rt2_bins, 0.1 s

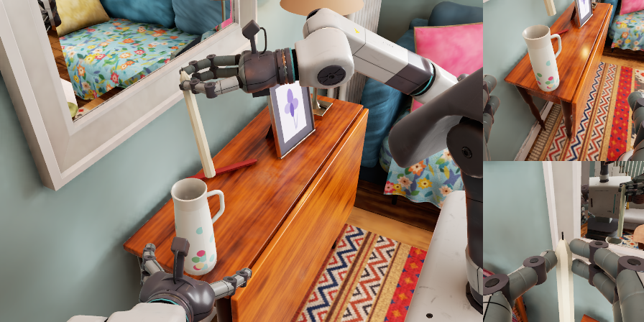R 622 -205 464, 86 50 -13, 50 -86 0, 11, tips 0 -14 145, 12 14 146, -12 14 146. L 486 3 281, 36 -80 -48, -93 -35 -11, 126, tips 0 75 145, 12 -74 147, -12 -74 147. Camera 184 349 809, 42 -68 -60, -86 -50 -3

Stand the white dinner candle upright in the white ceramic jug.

0 132 130 124 133 121 128 255 128 128 128 128 128 128 128 128 128 128 128 128 128 128 128 0 128 128 128 128 128 128 128 128 128
